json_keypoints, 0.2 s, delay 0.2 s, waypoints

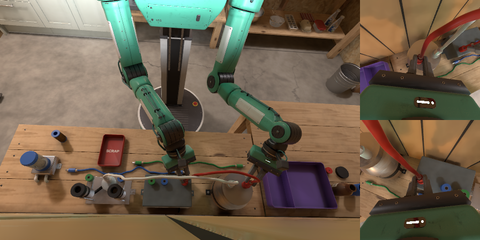R 674 46 150, 57 29 -77, 46 -89 1, 16. L 688 278 209, 58 -30 -76, -48 -88 -2, 15. Base. Camera 800 -24 880, -45 6 -89, -1 100 7
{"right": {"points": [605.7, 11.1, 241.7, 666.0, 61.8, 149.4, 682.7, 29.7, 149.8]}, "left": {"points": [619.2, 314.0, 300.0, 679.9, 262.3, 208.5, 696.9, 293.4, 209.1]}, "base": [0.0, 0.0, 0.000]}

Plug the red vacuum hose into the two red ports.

{"right": {"points": [605.6, 10.7, 218.5, 668.1, 53.7, 125.0, 677.5, 36.0, 125.2]}, "left": {"points": [619.7, 313.0, 276.4, 682.7, 268.0, 184.2, 692.3, 285.5, 184.4]}, "base": [0.2, -0.1, 0.000]}
